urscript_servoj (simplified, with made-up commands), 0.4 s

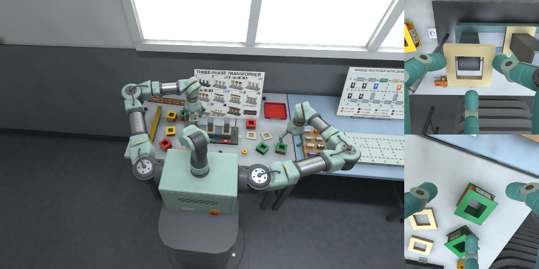R joints 100 74 -104 105 -121 102 10, 427 -448 93, 1 0 -100, -98 20 -1, 85, tips 0 -51 147, 44 25 147, -44 25 147. L joints 104 27 -98 103 -111 104 -17, 478 95 164, 0 0 -100, 51 -86 0, 55, tips 0 35 147, 34 -21 147, -27 -16 146. Torso joints 315. Base. Camera -364 -79 1175, 58 9 -81, 11 -99 -3
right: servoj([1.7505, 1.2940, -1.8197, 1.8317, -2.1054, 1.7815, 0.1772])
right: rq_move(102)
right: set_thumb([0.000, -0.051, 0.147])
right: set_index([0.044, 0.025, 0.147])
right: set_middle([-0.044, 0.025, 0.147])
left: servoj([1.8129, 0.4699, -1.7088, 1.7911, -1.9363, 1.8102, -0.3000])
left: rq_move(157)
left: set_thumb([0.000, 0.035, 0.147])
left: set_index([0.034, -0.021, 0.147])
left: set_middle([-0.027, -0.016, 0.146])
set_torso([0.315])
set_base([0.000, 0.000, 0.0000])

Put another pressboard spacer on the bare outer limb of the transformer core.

right: rq_move(101)
left: servoj([1.7819, 0.4682, -1.7210, 1.7856, -1.9423, 1.7957, -0.2991])
left: rq_move(183)
left: set_thumb([0.000, 0.030, 0.146])
left: set_index([0.028, -0.014, 0.145])
left: set_middle([-0.027, -0.015, 0.147])
set_base([0.000, 0.000, 0.0003])
